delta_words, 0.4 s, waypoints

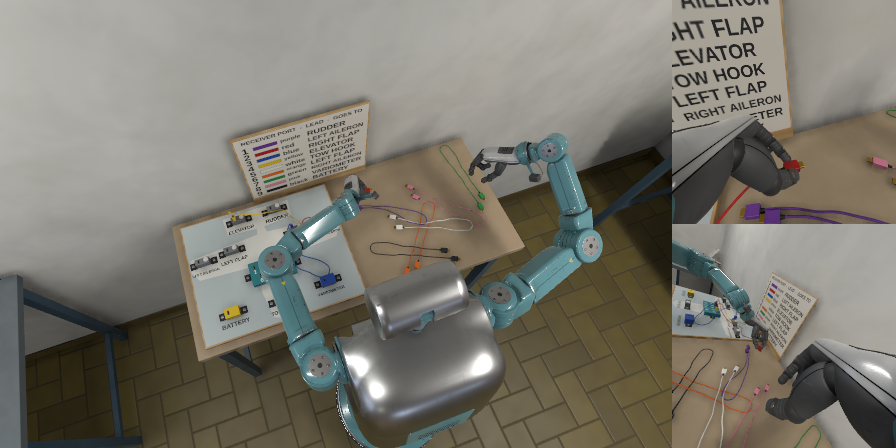R 415 1113 689, -28 95 -13, -85 -18 50, 15, tips 15 26 125, 15 68 126, 6 44 74. L 81 1288 742, 52 83 23, 39 1 -92, 4, tips 16 -34 123, 16 -61 125, 7 -45 62. Base. Camera 1356, -2 90 43, 100 2 0

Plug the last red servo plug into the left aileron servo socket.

R right 0 tipaway 0 close 1t500500500i500500500m500499499 L left 50 up 39 near 13 tipnear 7 cw 1 tipleft 16 close 4t501497499i500504499m500500502 B500500500
